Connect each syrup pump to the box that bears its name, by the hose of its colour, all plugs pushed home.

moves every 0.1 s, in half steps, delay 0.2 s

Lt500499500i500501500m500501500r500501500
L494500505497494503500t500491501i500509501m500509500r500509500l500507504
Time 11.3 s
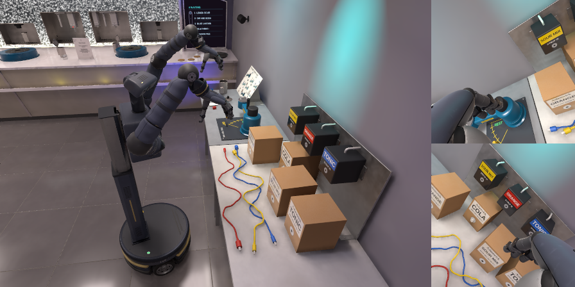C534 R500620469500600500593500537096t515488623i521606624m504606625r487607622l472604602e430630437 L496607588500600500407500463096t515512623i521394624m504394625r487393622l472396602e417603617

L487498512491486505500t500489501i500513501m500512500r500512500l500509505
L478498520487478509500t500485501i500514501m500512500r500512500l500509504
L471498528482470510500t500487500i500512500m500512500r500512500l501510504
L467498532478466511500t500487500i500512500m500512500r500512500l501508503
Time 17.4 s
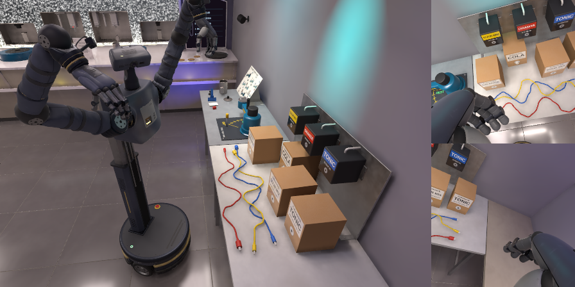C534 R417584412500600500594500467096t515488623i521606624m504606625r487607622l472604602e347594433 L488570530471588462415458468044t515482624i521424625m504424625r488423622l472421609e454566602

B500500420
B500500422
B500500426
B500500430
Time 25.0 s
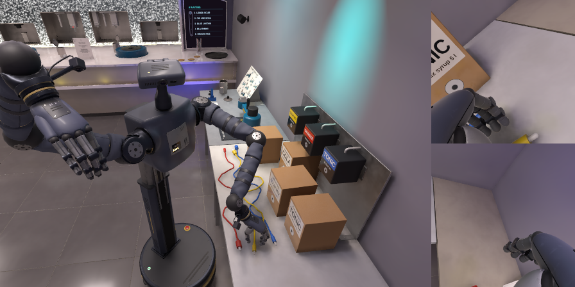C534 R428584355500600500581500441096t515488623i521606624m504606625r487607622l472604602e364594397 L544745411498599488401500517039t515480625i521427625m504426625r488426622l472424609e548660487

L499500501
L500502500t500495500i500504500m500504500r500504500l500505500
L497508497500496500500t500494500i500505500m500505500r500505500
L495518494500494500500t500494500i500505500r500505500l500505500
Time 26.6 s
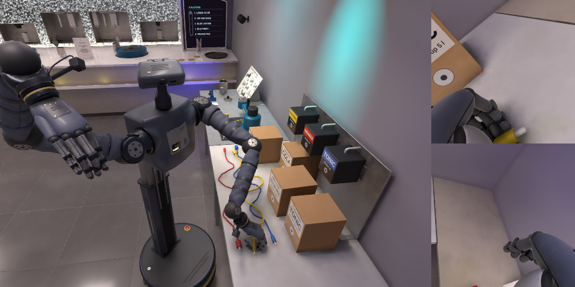C534 R428584355500600500581500441096t515488623i521606624m504606625r487607622l472604602e363594397 L544753409499599488401501513021t515471624i521436626m504435624r488435622l472433609e544667484

Lt500497500m500503501r500505500l500505500
Lt500502500i500501499m500503501r500505500l500505500
Li500500499m500503501r500505500l501505500
Lm500503501r500501500l501505500
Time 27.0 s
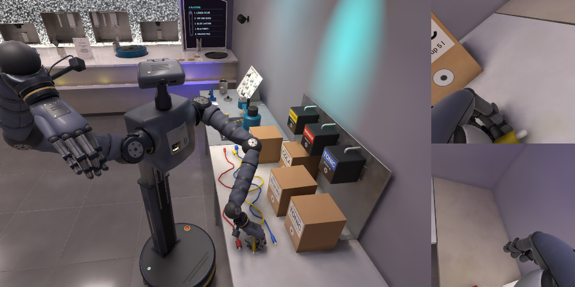C534 R428584355500600500581500441096t515488623i521606624m504606625r487607622l472604602e363594397 L544753409499599488401501513016t515469624i521440626m504438624r488441622l472439609e544667484

Lm500503501l500505500
Lm500503501l500504500
Lt500494499i500502499m500499500r500501499l500498500
Lt501486496i500506498m500500499r500502499
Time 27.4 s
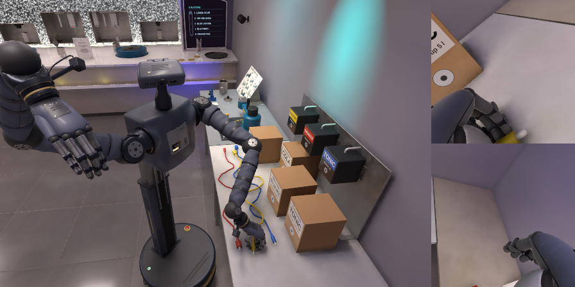C534 R428584355500600500581500441096t515488623i521606624m504606625r487607622l472604602e363594397 L544753409500599488401501513017t515472624i521440625m504441624r488443622l472445609e544667484

Lt502478494i499509497m500502499r500503499
Lt502480494i499510497m500505499
Lt501482494
L499506501i500512496m500506499r501503499
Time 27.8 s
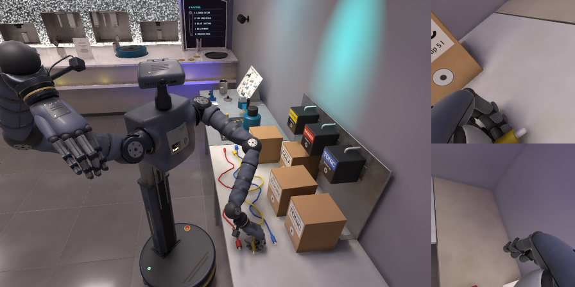C534 R428584355500600500581500441096t515488623i521606624m504606625r487607622l472604602e363594397 L543753409499599488401501513013t516468624i521440625m504440624r487444621l473442609e544667484

L499504501
hold
L497502503
hold
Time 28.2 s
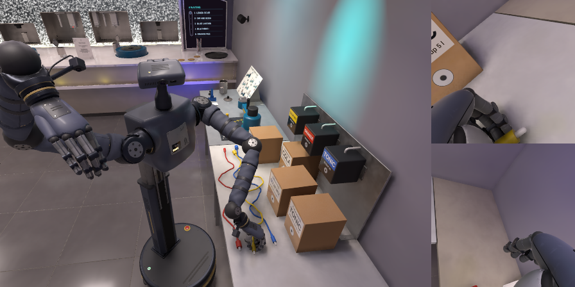C534 R428584355500600500581500441096t515488623i521606624m504606625r487607622l472604602e363594397 L543753409499599488401501513012t516468624i521440625m504441624r488444621l473442609e544667484

L499500501
hold
L501500501
Lt499488496i499508497m501503499r500501500
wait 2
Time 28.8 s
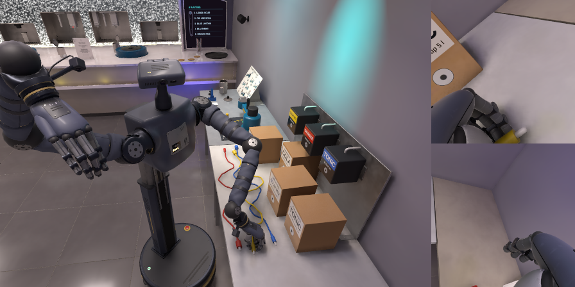C534 R428584355500600500581500441096t515488623i521606624m504606625r487607622l472604602e363594397 L543753409499599488401500513012t516468624i521440625m504441624r488445621l473442609e544667484

L500492500500500503500r500502499
L501484501500500506500e510484505
L503474503498500510500e516478510
L504466507496500514500e526476523
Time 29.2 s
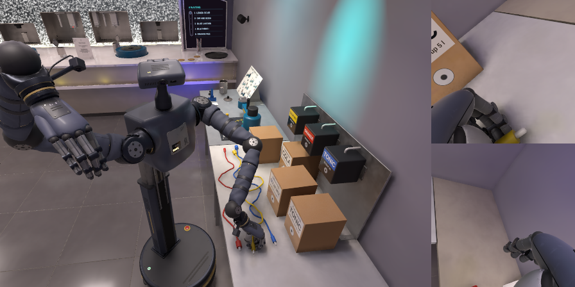C534 R428584355500600500581500441096t515488623i521606624m504606625r487607622l472604602e363594397 L543752409497599488401499513013t516469624i520441625m504441625r488444622l473442609e544666485

L508454515493500519500e537470542
L511440522490500528500e546464558
L516426534485496535500t500486496e553462581
L520416547482494540500e555462604
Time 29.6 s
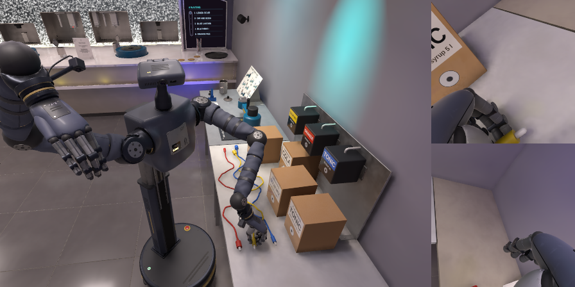C534 R428584355500600500581500441096t515488623i521606624m504606625r487607622l472604602e363594397 L544744411485598484402487513013t516469624i520441625m504441625r488444621l473442609e550661490

L521412557481490538500t500484495i500509497m500504498e547466613
L522416564481486536500t500482494i500510497m500505498e535472616
L523422568482482534500t501481494e525472616
L523426571482480532500t501480494i500511496m500506498l500501500
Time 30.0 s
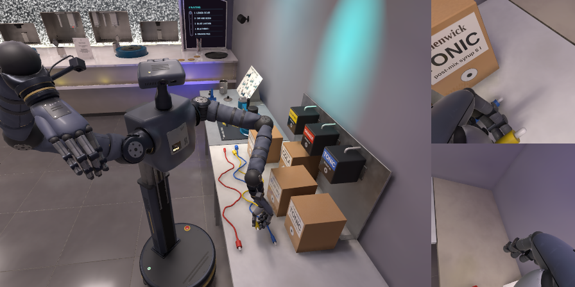C534 R428584355500600500581500441096t515488623i521606624m504606625r487607622l472604602e363594397 L547725421461587469408463511013t516469624i521441625m504441625r488444621l473442609e561653511

L522430576484476527500r500503499
L523436581487474525500
L525442585489472521500
L524446588490470516500
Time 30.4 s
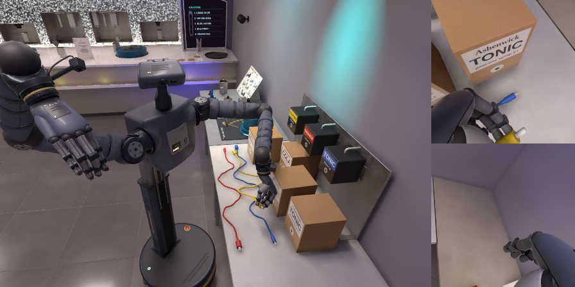C534 R428584355500600500581500441096t515488623i521606624m504606625r487607622l472604602e363594397 L551709436451572451417445502012t516468624i522441625m504441625r488444622l472443609e564648536

L526450589492470512500e471478603
L524452591494470511500e464476601
L523456592495470510500t500483495i499509497m500505498
L524460594497468508500t500486495i499508497
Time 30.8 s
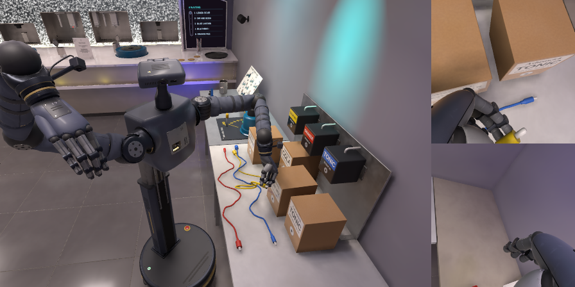C534 R428584355500600500581500441096t515488623i521606624m504606625r487607622l472604602e363594397 L557697455456563435424436488012t515468624i522441625m504441625r487444622l472443609e559644561

L524462594498468507500t501483495i499509497
L524468596500468506500t501481493i499510496m500506497
L524470596500468506500t501480493i499511496
L524472596501468504500
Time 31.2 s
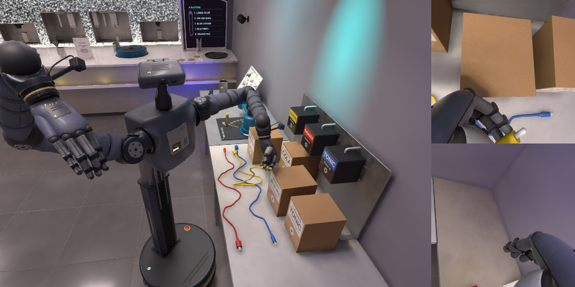C534 R428584355500600500581500441096t515488623i521606624m504606625r487607622l472604602e364594397 L563688475470559425433431473013t515469624i521441625m504441625r487445621l472443609e548641581

L522476598501468504500
L522478598502470506500
L524482599504470507500t500484495i500510497m501505498
L524484599504470507500t500486495i500508497e432506541
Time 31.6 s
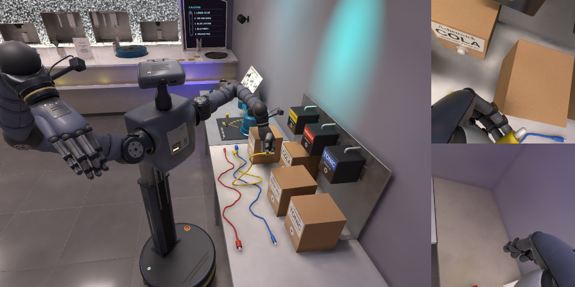C534 R428584355500600500581500441096t515488623i521606624m504606625r487607622l472604602e363594397 L568682496488558420444429457012t515468624i521441625m503441625r487445621l472443609e533640597

L524490599504470507500t500487496m501504498r500502499e434508534
L524494599504470510500t500485495m500505498e437510529
L524498599502470511500t500486496i500507498e446504524
L524500599503472513500e452504518
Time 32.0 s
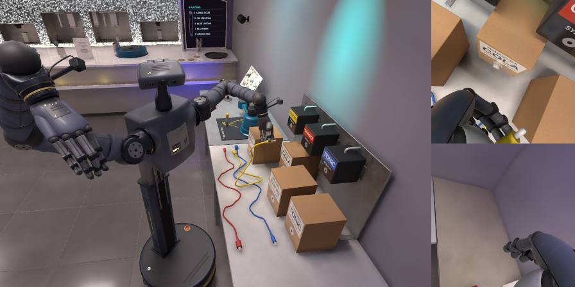C534 R428584355500600500581500441096t515488623i521606624m504606625r487607622l472604602e364594397 L574679518503560420460427444013t515469624i521441625m504441625r487445621l472443609e517641607

L522506601505472514500e459504515
L524508599502474514500t500485496i499508498e468500509
L525514598500474516500t500486496e476500506
L527516594500476518500r501501500e486498505
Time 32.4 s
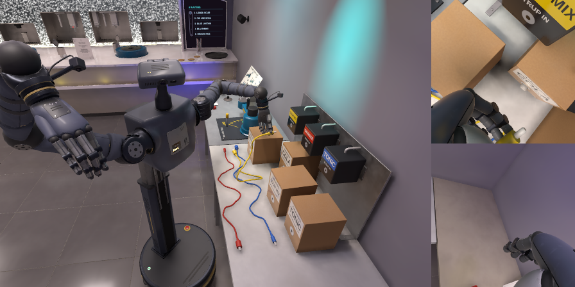C534 R428584355500600500581500441096t515488623i521606624m504606625r487607622l472604602e364594397 L579680540514562423480425436013t515469624i522441625m504441625r487445621l472443609e506642611

L528514580499482517500e500496500
L527514561499486517500e513498497
L526510538499490514500
L523506523499494511500
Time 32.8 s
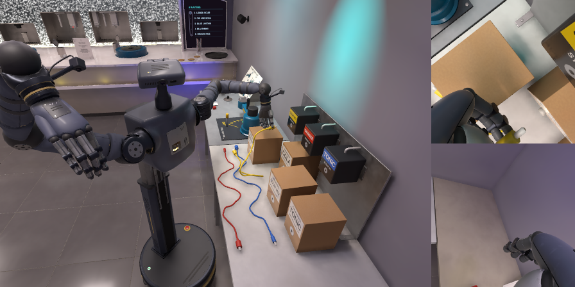C534 R428584355500600500581500441096t515488623i521606624m504606625r487607622l472604602e363594397 L585683559518563425500423436013t515469624i521441626m504441625r488445621l472443609e503642612

L512502511
L503500503
Lt502486496i499511496m500505498l500502500
hold
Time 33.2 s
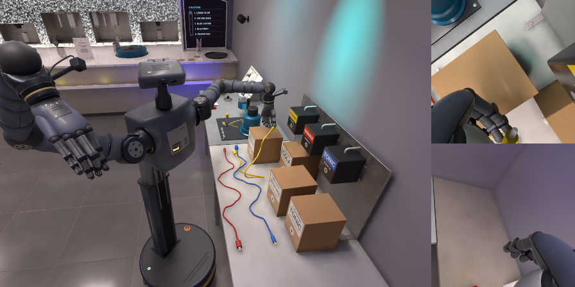C534 R428584355500600500581500441096t515488623i521606624m504606625r487607622l472604602e363594397 L589684564517564425508423436010t513467624i521440626m504443624r488446621l472443609e507642611

Lt504494499i499510497m500499501
Lt504491498i500511497
Lt504493498i500509497
hold
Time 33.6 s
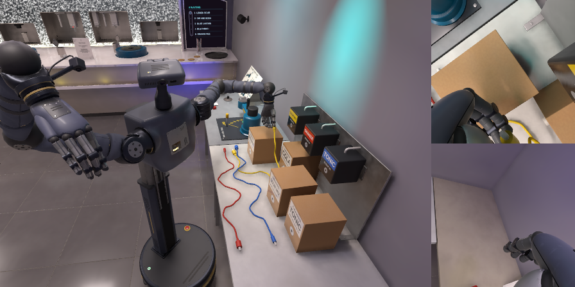C534 R428584355500600500581500441096t515488623i521606624m504606625r487607622l472604602e363594397 L588684564517564425507423436009t514467624i521440626m504445623r488446621l472445609e507642611

Li499508497
Lt502491498
hold
hold
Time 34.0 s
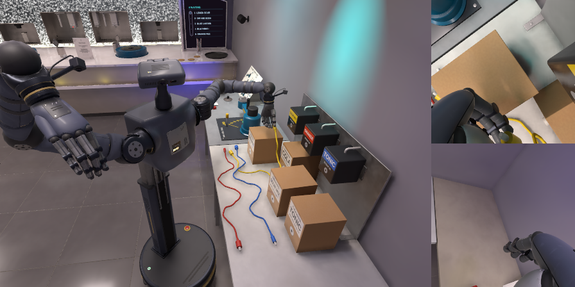C534 R428584355500600500581500441096t515488623i521606624m504606625r487607622l472604602e363594397 L588684564517564425507423436011t515468624i521441626m504444624r488446621l472445609e507642611

hold
hold
hold
hold
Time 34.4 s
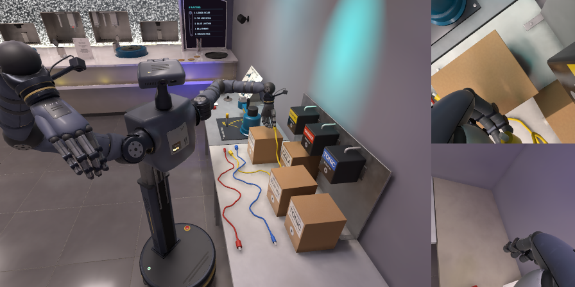C534 R428584355500600500581500441096t515488623i521606624m504606625r487607622l472604602e363594397 L589684564517564425507423436011t515468624i521441626m504444624r488446621l472445609e507642611

hold
hold
hold
hold
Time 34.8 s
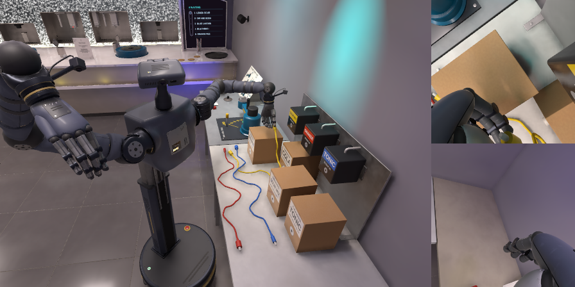C534 R428584355500600500581500441096t515488623i521606624m504606625r487607622l472604602e363594397 L589684564517564425507423436011t515468624i521441626m504444624r488446621l472445609e507642611

hold
hold
hold
hold
hold
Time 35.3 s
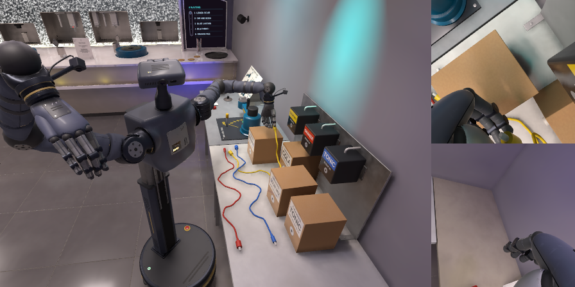C534 R428584355500600500581500441096t515488623i521606624m504606625r487607622l472604602e363594397 L589684564517564425507423436011t515468624i521441626m504444624r488446621l472445609e507642611

Lt503491498
hold
hold
hold
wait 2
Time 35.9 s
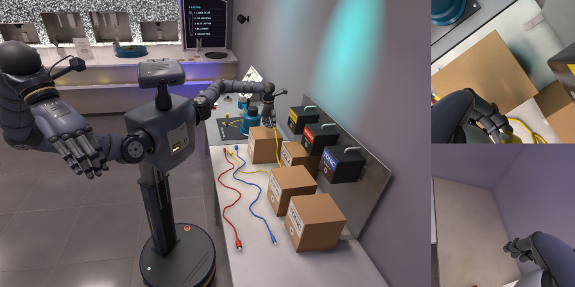C534 R428584355500600500581500441096t515488623i521606624m504606625r487607622l472604602e363594397 L589684564517564425507423436011t516468625i521441626m504444624r488446621l472445609e507642611

hold
hold
hold
hold
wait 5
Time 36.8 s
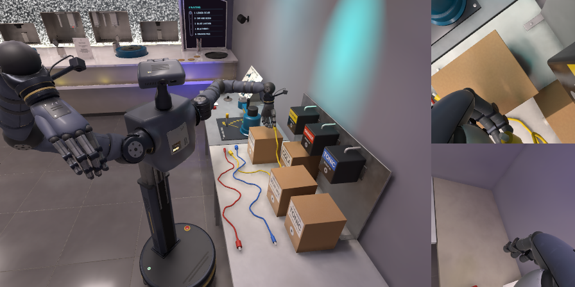C534 R428584355500600500581500441096t515488623i521606624m504606625r487607622l472604602e363594397 L589684564517564425507423436011t516468625i521441626m504444624r488446621l472445609e507642611

hold
hold
hold
hold
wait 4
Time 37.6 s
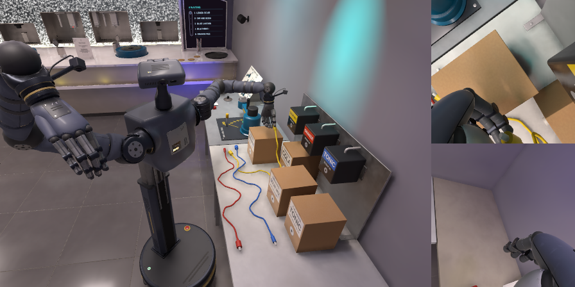C534 R428584355500600500581500441096t515488623i521606624m504606625r487607622l472604602e363594397 L589684564517564425507423436011t516468625i521441626m504444624r488446621l472445609e507642611

hold
hold
hold
hold
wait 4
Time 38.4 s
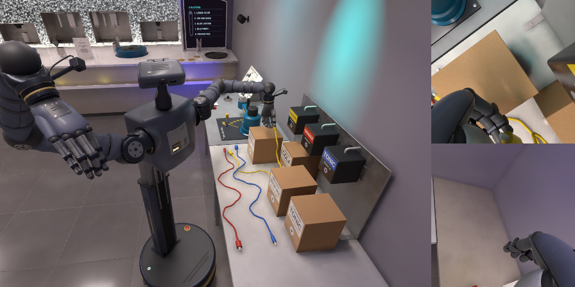C534 R428584355500600500581500441096t515488623i521606624m504606625r487607622l472604602e363594397 L589684564517564425507423436011t516468625i521441626m504444624r488446621l472445609e507642611

hold
hold
hold
hold
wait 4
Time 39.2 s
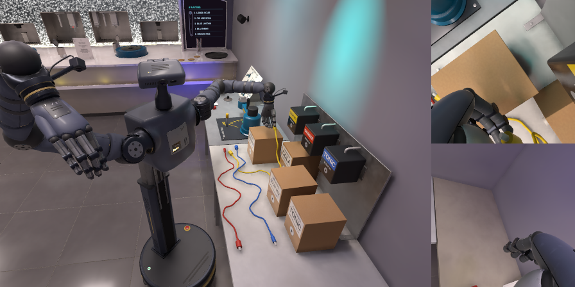C534 R428584355500600500581500441096t515488623i521606624m504606625r487607622l472604602e363594397 L589684564517564425507423436011t516468625i521441626m504444624r488446621l472445609e507642611

hold
hold
hold
hold
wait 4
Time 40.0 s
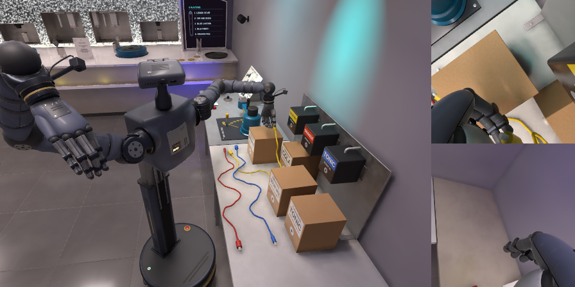C534 R428584355500600500581500441096t515488623i521606624m504606625r487607622l472604602e363594397 L589684564517564425507423436011t516468625i521441626m504444624r488446621l472445609e507642611

hold
hold
hold
hold
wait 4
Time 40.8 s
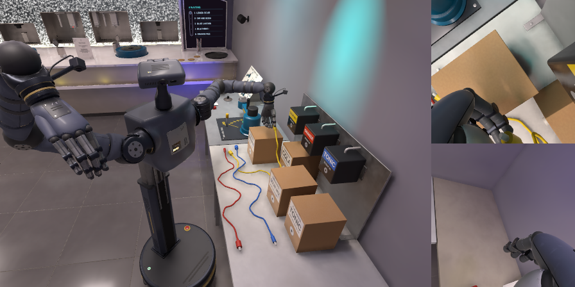C534 R428584355500600500581500441096t515488623i521606624m504606625r487607622l472604602e363594397 L589684564517564425507423436011t516468625i521441626m504444624r488446621l472445609e507642611

hold
hold
hold
hold
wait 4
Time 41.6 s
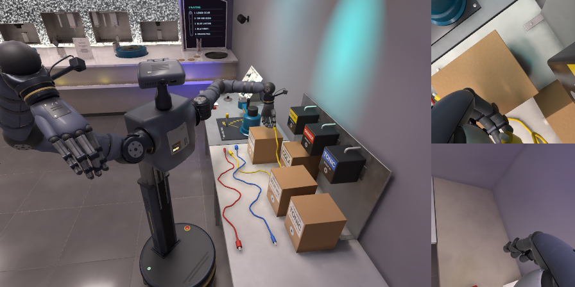C534 R428584355500600500581500441096t515488623i521606624m504606625r487607622l472604602e363594397 L589684564517564425507423436011t516468625i521441626m504444624r488446621l472445609e507642611

hold
hold
hold
hold
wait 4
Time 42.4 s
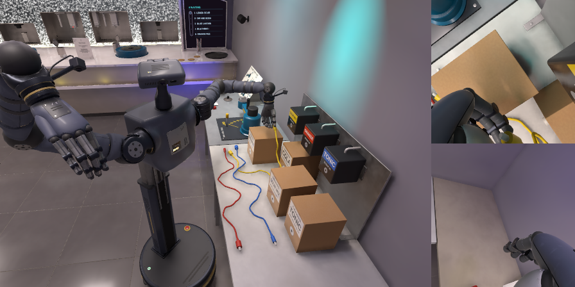C534 R428584355500600500581500441096t515488623i521606624m504606625r487607622l472604602e363594397 L589684564517564425507423436011t516468625i521441626m504444624r488446621l472445609e507642611

hold
hold
hold
hold
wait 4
